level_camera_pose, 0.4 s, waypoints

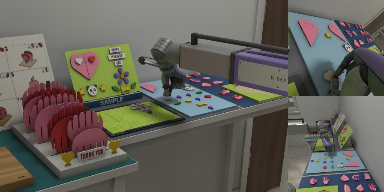R 109 580 1692, 0 100 1, 44 -1 90, 0, tips 18 36 104, 19 59 104, 6 34 78, -8 29 70, -17 31 62. Base. Camera 601, 1 33 95, 100 -2 0
R527645673500600501544499590000t500500500i500500500m500500500r500500500l500500500 B500500500

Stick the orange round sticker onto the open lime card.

R518645650500600500544500590000t500503498i501497499m500500499r500500498l501500501
